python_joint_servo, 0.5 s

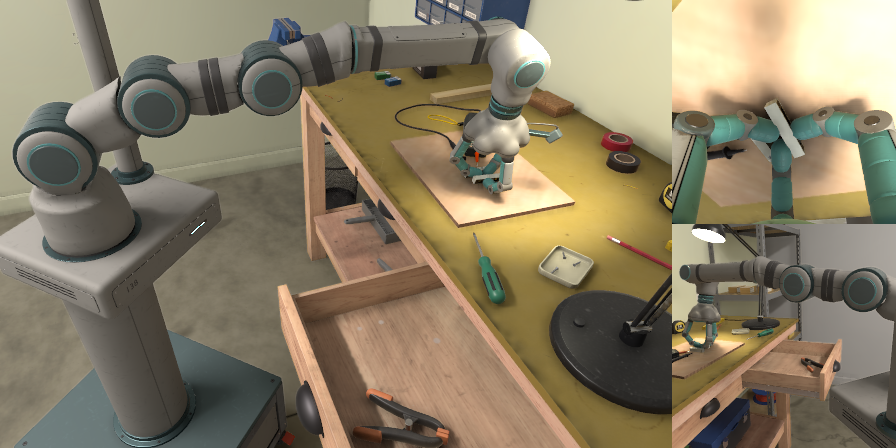R joints -38 66 7 18 12 86 146, 641 482 189, -9 19 -98, -32 -94 -16, 12, tips 0 -16 160, 17 9 161, -13 4 158. Camera 746 -470 765, -34 72 -61, 90 43 0
arm.servo_j([-0.671, 1.158, 0.120, 0.313, 0.210, 1.502, 2.548])
arm.gripper.move(0.012)
arm.move_thumb(0.000, -0.016, 0.160)
arm.move_index(0.017, 0.009, 0.161)
arm.move_middle(-0.013, 0.004, 0.158)

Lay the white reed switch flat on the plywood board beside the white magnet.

arm.servo_j([-0.671, 1.158, 0.120, 0.313, 0.210, 1.502, 2.547])
arm.gripper.move(0.022)
arm.move_thumb(0.000, -0.021, 0.160)
arm.move_index(0.021, 0.011, 0.162)
arm.move_middle(-0.017, 0.006, 0.158)
